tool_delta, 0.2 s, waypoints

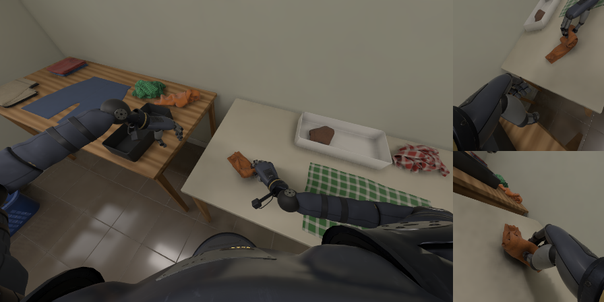R 127 618 316, -15 89 43, -30 -45 84, 6, tips 15 42 122, 18 63 125, 4 62 125, -12 59 122, -28 59 109. L -227 490 394, 0 100 0, -82 0 -57, 50, tips 15 -14 125, 21 -79 125, 4 -79 125, -13 -80 122, -27 -82 109. Base. Head -8 55. Camera 1466, 0 82 57, 100 0 0

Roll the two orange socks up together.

R501505495512501497494t504530483i502479492m500489495r500498499l500501500 L500500500t500500500i500500500m500500500r500500500l500500500 B500500500
